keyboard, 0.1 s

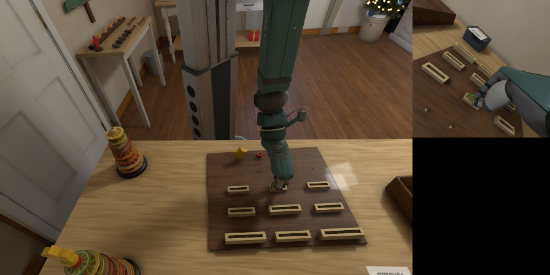R 168 517 316, 7 100 0, 1 0 -100, 0, tips 16 36 124, 17 51 125, 6 44 72. Base. Camera 564, -5 71 70, 100 7 0

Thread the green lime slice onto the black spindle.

> a1 r10 thumb 0 1 -1 middle 0 0 -1
